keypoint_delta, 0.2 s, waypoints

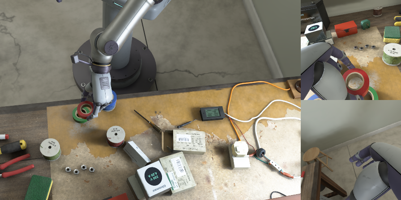R -251 935 883, -5 66 -75, -93 24 27, 106, tips 16 -12 136, 28 115 137, 5 116 138, -18 116 134. L -76 1116 557, -37 92 -15, -46 -4 89, 27, tips 16 -14 137, 26 -85 138, 6 -31 83, -11 -28 73. Camera 1199, 11 87 47, 99 -13 0

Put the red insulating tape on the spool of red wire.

R500500500 L532492482508501480498499508t502487498i499514497m500500496r500500498
